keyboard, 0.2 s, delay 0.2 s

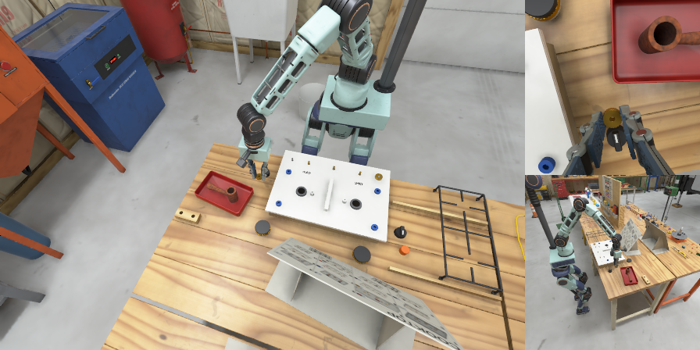R -64 783 538, 0 100 0, -97 0 25, 24. Base. Camera 1717, -5 82 56, 100 6 0

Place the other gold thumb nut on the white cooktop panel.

> d17 r16 w10 q20 x3
